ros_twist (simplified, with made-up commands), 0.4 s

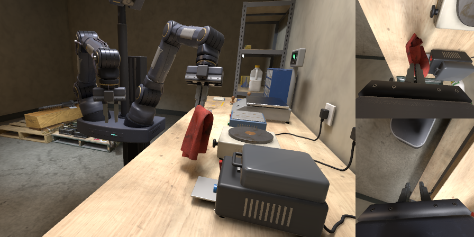R 400 210 103, 0 0 -100, -50 87 0, 24. L 439 557 196, 45 -1 -89, 2 100 0, 4. Camera 1036 672 321, -92 -28 -27, -30 95 3

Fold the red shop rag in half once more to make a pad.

right_twist: {linear: {x: 0.000, y: 0.000, z: 0.000}, angular: {x: 0.00, y: 0.00, z: 0.00}}
right_gripper: {position: 0.024}
left_twist: {linear: {x: -0.009, y: -0.078, z: -0.007}, angular: {x: -0.01, y: 0.19, z: 0.00}}
left_gripper: {position: 0.006}
